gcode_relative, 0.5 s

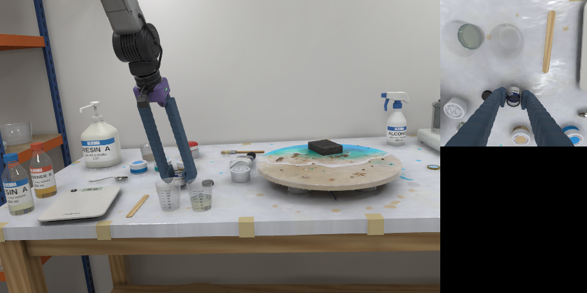R 531 -693 46, 23 -32 -92, 81 58 0, 41. Camera -367 -152 382, 76 -60 -24, -63 -77 -7

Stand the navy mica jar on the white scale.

G91 G1 X-0.2 Y-0.1 Z23.5 A0.0 B0.0 C0.0 S27.9
